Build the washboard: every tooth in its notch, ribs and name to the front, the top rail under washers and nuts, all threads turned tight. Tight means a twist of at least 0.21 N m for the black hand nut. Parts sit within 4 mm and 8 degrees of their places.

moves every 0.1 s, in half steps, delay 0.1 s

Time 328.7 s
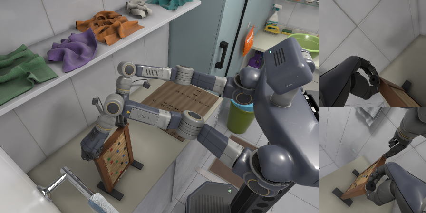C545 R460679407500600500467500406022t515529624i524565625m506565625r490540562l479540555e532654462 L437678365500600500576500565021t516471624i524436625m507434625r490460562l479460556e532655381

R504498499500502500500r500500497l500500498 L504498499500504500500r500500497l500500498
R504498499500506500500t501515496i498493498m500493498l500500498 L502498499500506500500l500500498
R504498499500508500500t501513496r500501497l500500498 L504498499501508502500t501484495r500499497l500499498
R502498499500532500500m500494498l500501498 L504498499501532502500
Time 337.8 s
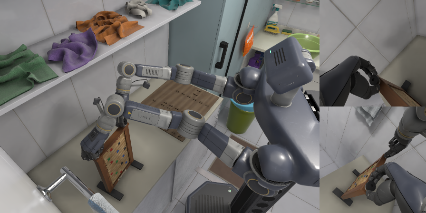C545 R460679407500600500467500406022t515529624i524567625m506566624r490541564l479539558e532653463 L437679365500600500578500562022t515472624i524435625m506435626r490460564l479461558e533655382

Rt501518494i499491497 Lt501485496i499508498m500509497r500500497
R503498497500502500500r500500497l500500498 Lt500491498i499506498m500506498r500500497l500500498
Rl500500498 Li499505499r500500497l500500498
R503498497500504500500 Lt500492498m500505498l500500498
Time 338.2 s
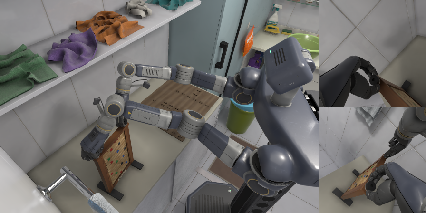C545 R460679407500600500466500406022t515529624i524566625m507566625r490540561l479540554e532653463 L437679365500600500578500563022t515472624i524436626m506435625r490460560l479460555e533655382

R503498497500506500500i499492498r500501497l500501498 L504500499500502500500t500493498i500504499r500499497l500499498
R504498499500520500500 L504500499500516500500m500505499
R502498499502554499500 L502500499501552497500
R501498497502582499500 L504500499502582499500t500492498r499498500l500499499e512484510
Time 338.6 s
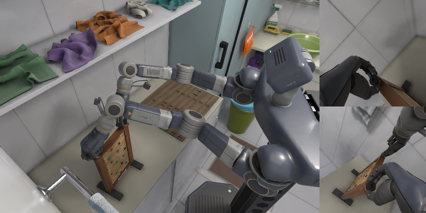C545 R460679407500600500459500409021t514529624i524566625m507565625r490541558l478540552e533654465 L437679365500600500581500559023t515473624i524436626m506435625r490459557l479460552e533655383

R503498497501592502500t503518494i498492498m499493497r500501499l500501499 L504500499501594502500t500490498i499504499m500505498r499498499
R501498497499596503500 L504500499498596501500t500488498i499505499m500506498
R501498497500598500500e500454494 L502500499500596500500t501488497i499506498e470460464
R501498497500600500500 L501500497500598500500
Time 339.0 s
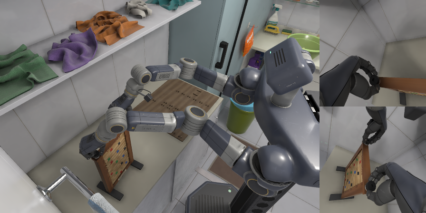C545 R461679407500600501412500453021t514529624i524566625m506565624r490542556l478541551e537650472 L437679365500600500600500496022t515473624i524436626m507435626r490457556l478459551e534650383

R499498498500600500500 L501500497501600502500t501490498i499505499
R499496498500594500500e477466436 L503498497501594502500t500492498i499503499m499504498e446476417
R500496500500560500500t504519495r500501499 L501498497500558500500t500493499
R500496500 L502498499500520500500t500494499i500502500m500503499r500500501
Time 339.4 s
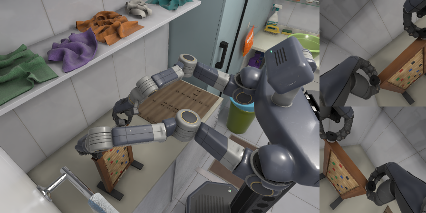C545 R461679407500600500403500524021t514529624i524566625m506565624r490542556l478542551e533641463 L437679365500600500572500430022t515473624i524436625m506435626r490457556l478459551e524643369

R503496501500504500500 Lt499493498i500503499l501500501
Rt506518495m500494498 Lt499491498i500504499
Rt505517495i499493498m500495498
Rt505515495
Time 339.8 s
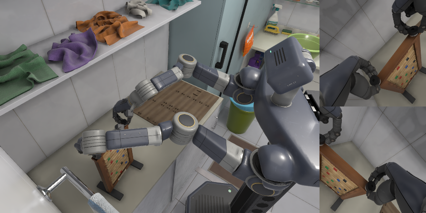C545 R460679407500600500406500533021t514529624i524566625m506565624r490543556l478542551e533640461 L437679365500600500565500424023t516474625i524436625m506435626r490457557l478459552e522642367

Lm500504499
Rt504514496i499494498m500496498
hold
Rt504516495i498493498m500495498
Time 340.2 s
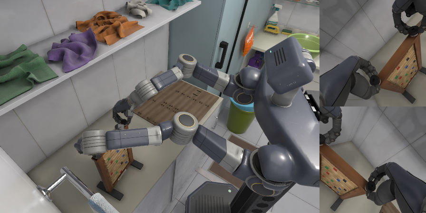C545 R460679407500600501406500533022t515529624i524566625m506565624r490543556l478542551e533640461 L437679365500600500565500424023t516474625i524436625m506436626r490457557l479459552e522642367

Rt504517495i498492498
Rt504518495m500494498 Lt499493498i499503499m500503498
Ri499491498
R502496499500496500500t502509498i500496499m500497499 L503498501500496500500t499496499i500501500m500501499
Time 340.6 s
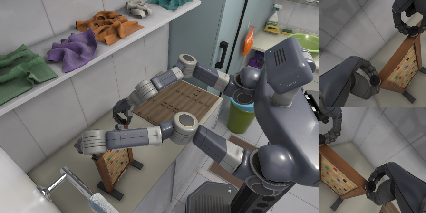C545 R461679407500600501406500533021t515529624i523567625m506565625r490543556l478542551e533640461 L437679365500600500565500424023t516474624i524436625m506436626r490457557l479459552e522642367

R501496497500488500500t500499500i500500499m500500499 L504498501500490500500t500499500i501500500m500500501
R501498497497464499500t500498500i500502500m500502500 L504498499500466500500t500501500i500498500m500499500
R502498499497430499500t500498500i500503500m500503500e517524547 L502498499500430500500t500503500i500497500m500497500e536514557
R503500501499410498500t500497499i500505500m500504500 L503498501498410501500t501504500i500496500m500496500
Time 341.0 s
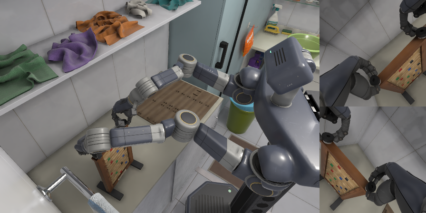C545 R460679406500600500401500514026t515526624i524567625m505567625r490543556l478542551e534641464 L437679365501600500579500439026t515475624i524435625m507434626r490457557l479459552e525643371

R503498503500404500500i500501500m500502500 L505498502498406501500t500504500i500495500m500494500r500500502l500501502
R503498501498404501500m500501500e504544518 L504498501500406500500t500501500r500502503l500500503e530536540
R502500499497406499500t500498500i500500501m500501500r500499502l500499501 L501500497500406500500i499497500m500498499r500501503l500500503
R501500497500406500500r500498506l501498505 L501500496500406500500r500503504l500500503
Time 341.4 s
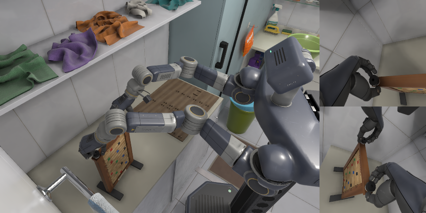C545 R460678407500600501412501453031t515524624i524570625m505569625r490543556l478542551e537649472 L438678365500600501600500497034t516479624i524430625m507429626r490458559l478459554e534650383

R501500497500404500500m501501501r500499505l500499504 L501500497500406500500r500502504l501502503
R503500497500416500500i500501500m501501501r500499503l500500505e479508461 L501498497500422500500l501502503e480502480
R503500497499454503500r500500502l500499504 L502498495500458500500r500500502l501501503
R503496497501486502500l501499504 L503498497l500500502
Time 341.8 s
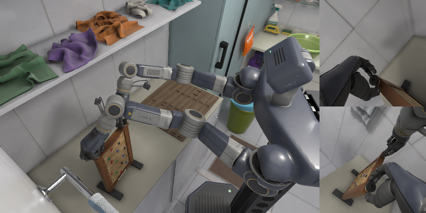C545 R460679407500600499465500406033t515523624i524571626m506571625r490541561l478540556e532654464 L437678365500600500579500561034t516478624i524429625m507428625r490461564l479461558e533654383

Rr500500502 L504498499500498500500r500499501l500500501
Rr500500502 L504498499r500499501
R502500499l500500501
Rt500504501i500495500m500495500r500499503 Lt499495500i500505500m500504500
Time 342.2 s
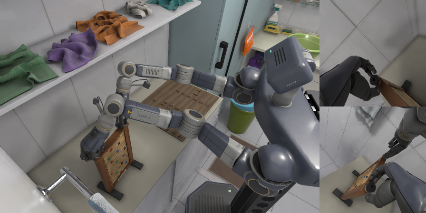C545 R460678407500600500467500406033t515523624i524571625m506571625r490541564l479539559e532653463 L437678365500600500577500563034t516478624i524429625m507428625r490460566l479461560e532654382

R502500499
Ri500494500m500494500 Lt500495500i500505500m500504500
Rt500502500i500498500m500499500 Lt500496500i500504500m500504500
Rt501507498i499496499m500496498r500500499l500500499 Lt500496499i500501500m500501500
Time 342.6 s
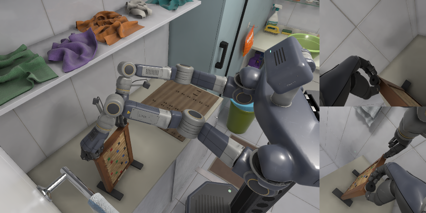C545 R460678407500600500467500406026t515526625i524567626m506567626r490540566l479539560e532653463 L437678365500600500577500563026t515474625i524433625m506432625r490460566l479461560e532654382

Rt501514496i499493498m500493497r500500497l501500497 Lt501490497i499504498m500503498r500500498l500500498
Rt501515496i499492498m500492497 Lt502483494i499507497m499507497r500500497l501500497
Rt501516496i499492498r500500497l501501497 Lt502481494i499508497m499508497
Rm499492497r500500497l501500497 Li499509498r500500497l501499497
Ri499492498l500500498 Lr500500497
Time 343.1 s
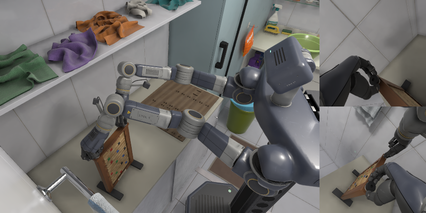C545 R460679407500600500467500406022t515528624i524565625m507565625r491540563l479539557e532653463 L437679365500600500577500563022t515471624i523435625m506434624r490460563l479461557e532654382

R504498499500502500500t501514496r500500497l500500498 Lt501482495l500500498
Lt501484496i499508498r500500497l500500498
R503498497502504499500t501513497i499493498m500494498r499500497l500501498 L503498497500502500500t501488497i499505499m500504499l500500498
R503498497502508499500t501512497r499501498l500501498 L503498497500504500500r500499497l500499498
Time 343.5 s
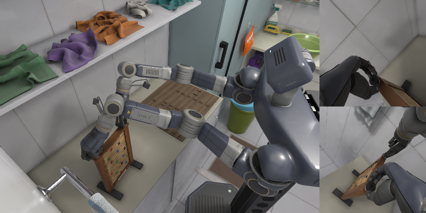C545 R460679407500600500466500406022t515528624i524565625m506565625r491540560l479540554e532653463 L437679365500600500577500563022t515472624i523435625m506434624r490460560l479460554e532654382

R504498499500522500500 L504498499500520500500l500499498
R502498499500556500500t502511497i499494498r500501499l500501498 L504498499502556499500t500488497r500499498
R502498499501584502500m500495498r500501499e523490545 L504498499503584501500e510482511
R504498499501594502500m500496499l500501499 L504498499501594502500
